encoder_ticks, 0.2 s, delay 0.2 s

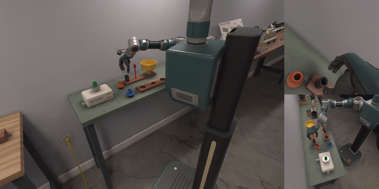R joints 70 50 -69 106 45 -82 65, 599 -181 933, 1 0 -100, 98 -21 1, 45, tips 15 17 124, 23 77 126, 6 77 125, -10 40 66, -21 39 59. Torso joints 658. Base. Camera -144 574 1389, 53 -66 -54, -80 -60 -6
2848,2614,1258,3251,2564,1116,2785,45,15,17,124,23,77,126,6,77,125,-10,40,66,-21,39,59,658,0,0,2048

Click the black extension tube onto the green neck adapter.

2838,2624,1241,3248,2554,1141,2790,46,15,16,124,23,78,126,6,77,125,-10,40,65,-21,39,59,660,0,0,2048
